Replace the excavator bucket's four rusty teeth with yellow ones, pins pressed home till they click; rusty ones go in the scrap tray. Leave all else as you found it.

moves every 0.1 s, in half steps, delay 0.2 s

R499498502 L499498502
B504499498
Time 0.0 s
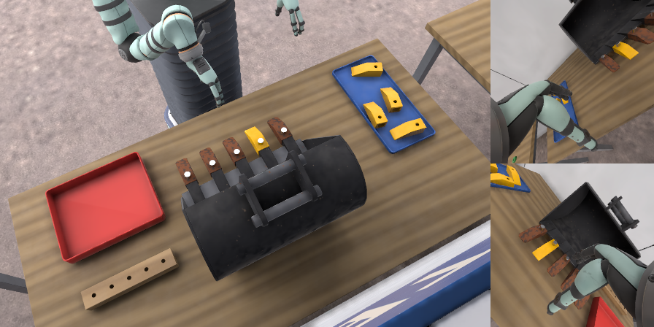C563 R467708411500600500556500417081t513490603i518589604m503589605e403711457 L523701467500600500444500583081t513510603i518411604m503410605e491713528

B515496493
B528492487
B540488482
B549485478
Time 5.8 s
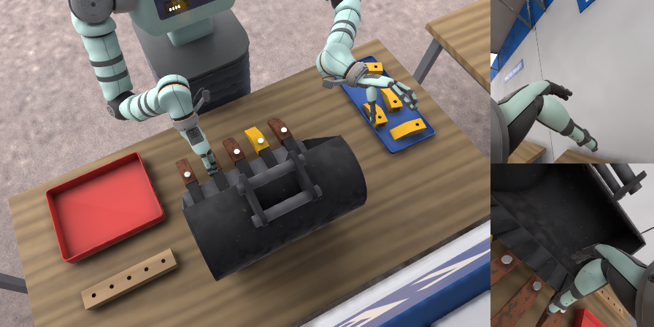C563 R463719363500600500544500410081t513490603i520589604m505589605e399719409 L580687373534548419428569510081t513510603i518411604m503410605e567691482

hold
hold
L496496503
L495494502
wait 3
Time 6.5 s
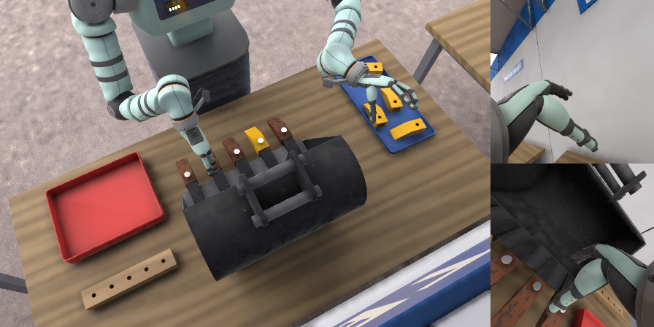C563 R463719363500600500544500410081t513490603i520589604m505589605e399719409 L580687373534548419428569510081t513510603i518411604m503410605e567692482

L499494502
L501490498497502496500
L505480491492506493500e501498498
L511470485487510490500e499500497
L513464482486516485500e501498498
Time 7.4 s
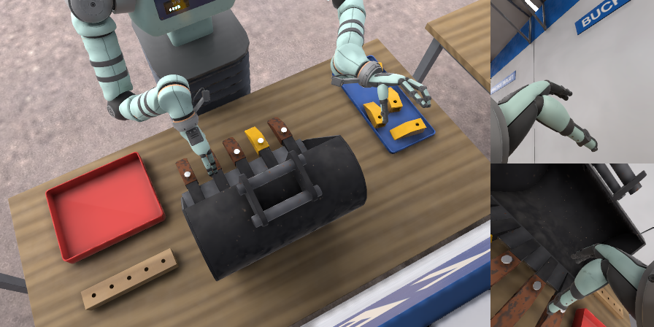C563 R463719363500600500544500410081t513490603i520589604m505589605e399719409 L584676367527531409443582511081t513510603i518411604m503410605e568690482

L512498484513534464500e503494502
L516520488527534465500e503494502
L525546496539532467500e504494500
L539570508551526471500e506492501
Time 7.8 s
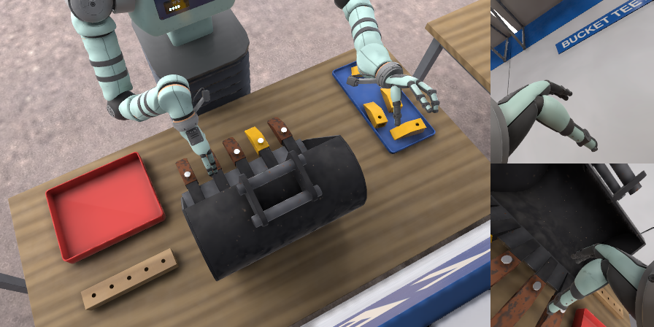C563 R463719363500600500544500410081t513490603i520589604m505589605e399719409 L587676362511535407472591531081t513510603i518411604m503410605e569689482

L553590525560518479500e506490501
L563602543567510487500e506490501
L571604561570504494500e506488501
L574600576571496501500e505488498
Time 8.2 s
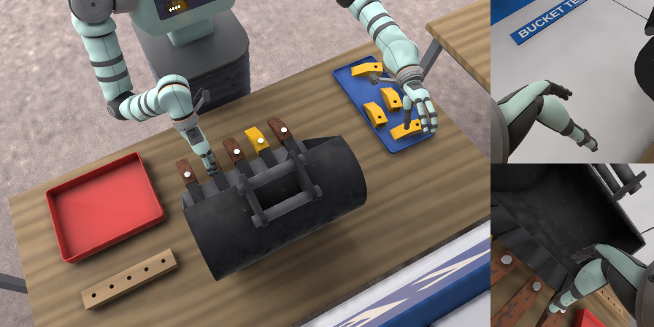C563 R463719363500600500544500410081t513490603i520589604m505589605e399719409 L598697367507570429493571570081t513510603i518411604m503410605e570687483

L568588587568488506500e505490498
L559574591561484509500e505490498
L548558587553482512500e504492497
L535542577544482511500e504492497
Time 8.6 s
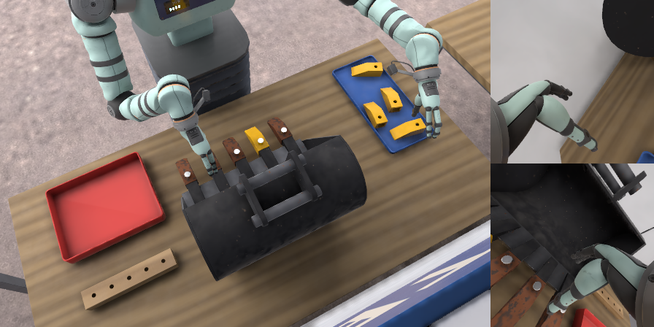C563 R463719363500600500544500410081t513490603i520589604m505589605e399719409 L614719387506596472486528595081t513510603i518411604m503410605e571686483

L523528561533484507500e504494497
L515516543522488506500e502494497
L506504522512494502500e501496494
L499498506
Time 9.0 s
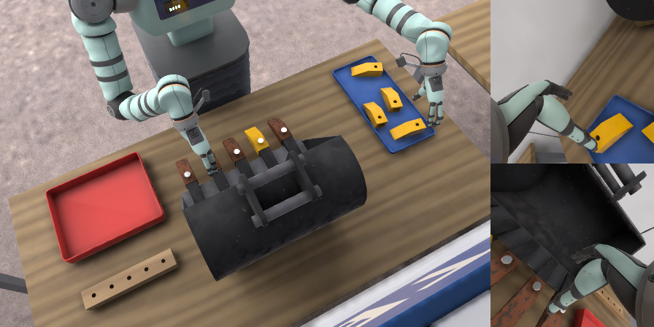C563 R463719363500600500544500410081t513490603i520589604m505589605e399719409 L620727402500600498473502596081t513510603i518411604m503410605e571685484

hold
hold
hold
hold
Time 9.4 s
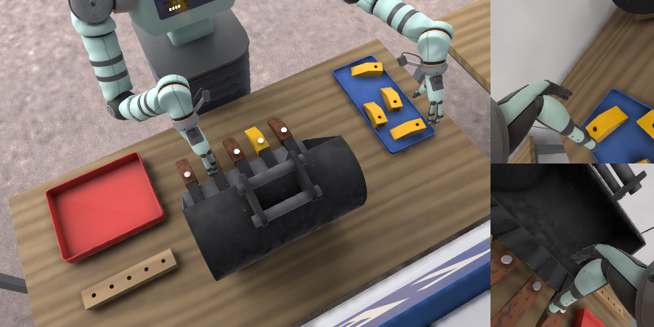C563 R463719363500600500544500410081t513490603i520589604m505589605e399719409 L620727403500600500472500596081t513510603i518411604m503410605e571685483

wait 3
R491500500500484500500t500503501i500494501m500496500 L496524500t500497501i500503501m500504500
R485506498500466500500t500509501i500488501m500491500 L496552500t500491501i500509501m500510500
R480510495500454500500t500511501i500486501m500488500 L496552500500500500500t500488501i500511501m500512500
R477510496501446498500t500512500i500489500m500488500 L497540501t500488500i500512500m500512500
R474510497501442498500t500511500i500489500m500488500 L497520501500500500500t500497500i500501500m500501500
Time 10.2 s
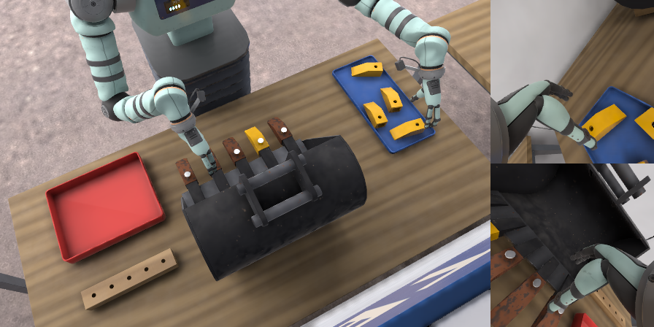C563 R461720363499600500559500419073t513496605i520579606m505583605e390717406 L620735403500600500473500596075t513504605i518418606m503417605e569688481

R474510497501440498500t500511500i500489500m500488500 Lt500484500i500510500m500506500
R477510496501440498500t500512500i500491500m500488500e459482486 Lt500496500i500504500m500504500
R477512496501440498500t500509500m500495500e471484486
R475512495500440500500t500503500m500496500e475482484
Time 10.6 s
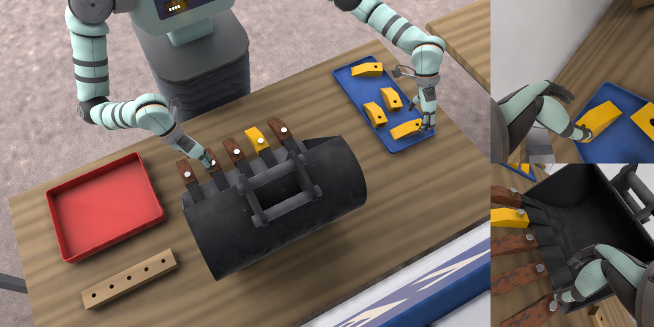C563 R456723362499600500588500453045t513509605i520565606m505568605e378713402 L620739403500600500472500596052t513491605i518428606m504425605e568689480

R475510495500440500500m500499500e482480479
R477510496501440498500t500504499i500497499m500496499e489480478
R477512496501442498500t500502500i500499500m500499500e495480476
R477514496500444500500t500504500i500498500m500498500e500480475
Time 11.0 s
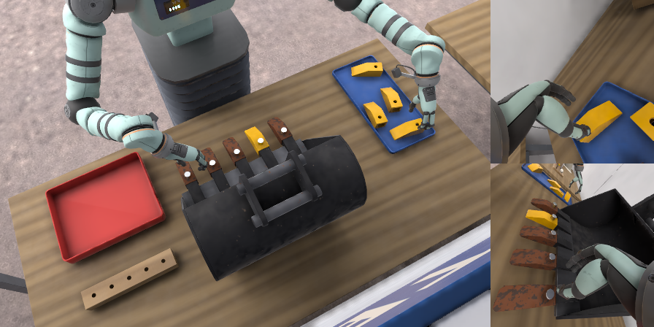C563 R451726361500600500600500497035t513515605i520562606m505563605e373709398 L620739403500600500472500596052t513493605i518428606m504428605e568689480

R479516497500450500500t500500501i500501500m500501500e506484478
R485520498500464500500t500499500
R490526501499478502500t500499500
R495522502499488502500
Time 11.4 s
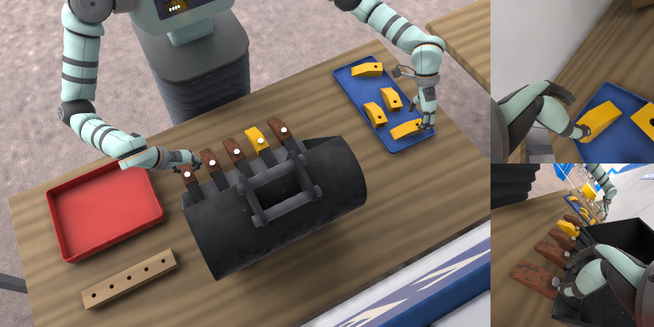C563 R447730359501600500593499537031t513518605i520560605m505561605e374706394 L620739403500600500472500596052t513493605i518428606m504428605e568689480

R497514501
R499506502
hold
hold
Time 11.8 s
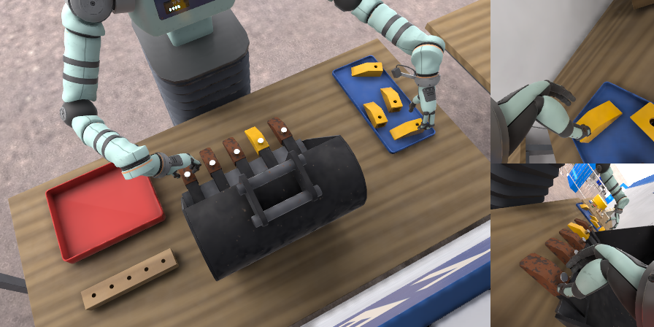C563 R446735359500600500590500544032t513517605i520561605m505562605e375706394 L620739403500600500472500596052t513493605i518428606m504428605e568689480

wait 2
R497496501
R495496502
R496496503
hold
